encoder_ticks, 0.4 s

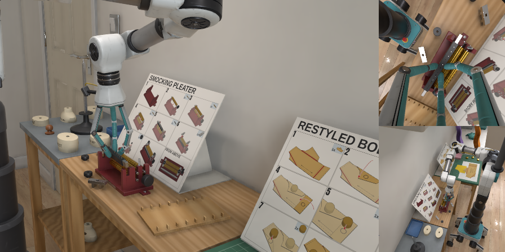R joints 85 18 -112 114 -110 68 -87, 330 48 95, 8 7 -99, 99 14 9, 16, tips 0 -17 202, 12 5 199, -13 4 200. Torso joints 451. Camera 4 -1041 500, 44 85 -28, 89 -45 3
3017,2252,775,3347,792,2819,1063,16,0,-17,202,12,5,199,-13,4,200,451

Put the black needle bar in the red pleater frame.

3009,2273,781,3308,859,2794,968,1,0,2,196,4,-10,194,-5,-10,195,451
